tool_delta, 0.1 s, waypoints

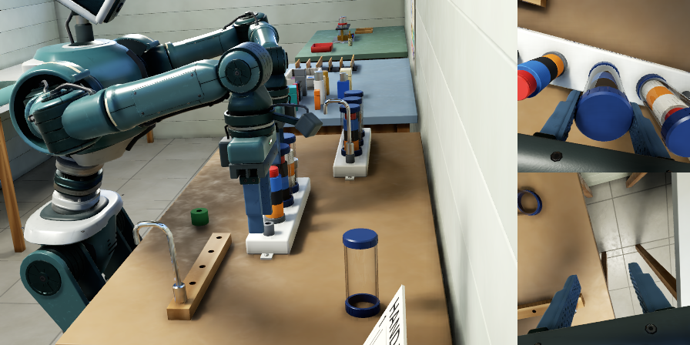R -24 351 912, 2 100 0, -18 0 -98, 58. L 10 433 1493, 0 100 -1, 16 0 99, 55. Base. Camera 588, -2 30 95, 100 8 0

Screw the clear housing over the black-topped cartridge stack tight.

R500500500501500501500 L500499500498501533492 B500500500
